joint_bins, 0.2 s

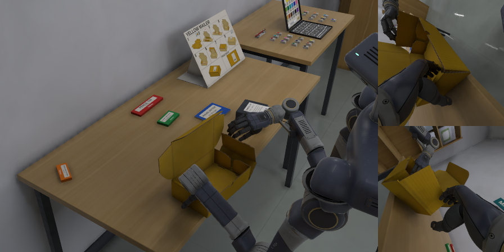R joints 23 20 10 91 77 -94 -95, 512 -210 104, 61 43 -67, 11 79 60, 63, tips 15 8 125, 21 85 125, 4 86 125, -12 86 121, -27 89 109. L joints 11 28 -17 91 41 -92 -89, 518 94 23, 44 3 -90, 12 99 9, 80, tips 14 -2 126, 20 -100 125, 4 -94 125, -13 -92 121, -28 -93 107. Torso joints 501. Base. Camera -26 977 1040, 44 -70 -57, -84 -54 1

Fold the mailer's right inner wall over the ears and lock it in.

118 122 124 138 126 143 133 167 128 128 128 128 128 128 128 128 128 128 128 128 128 128 128 128 128 128 128 128 128 128 174 128 128 128 128 128 128 128 128 128 128 128 128 128 128 128 128 128 128 128
